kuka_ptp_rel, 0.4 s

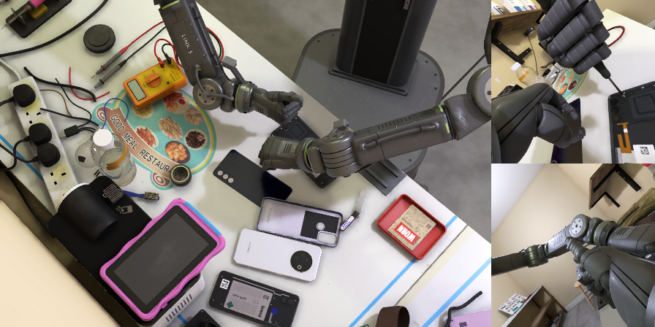R joints 45 49 -86 87 2 60 132, 381 -77 139, -64 77 6, 76 63 16, 0, tips 59 77 67, 19 36 49, 5 34 43, -10 33 39, -23 30 41. L joints 61 12 -88 68 104 -38 -54, 497 -113 38, 0 -21 -98, 0 98 -21, 6, tips 13 -26 104, 13 -53 105, 6 -37 63, -8 -34 55, -18 -33 50. Torso joints 719. Base. Camera 1045 67 1380, -36 -16 -92, -34 94 -3

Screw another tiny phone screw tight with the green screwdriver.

R: PTP_REL {A1 -0.14, A2 -0.26, A3 -0.03, A4 -0.46, A5 -0.03, A6 0.21, A7 -0.15}
L: PTP_REL {A1 -0.01, A2 0.00, A3 0.03, A4 -0.03, A5 0.03, A6 -0.02, A7 -0.05}
L: GRIP(5.8)
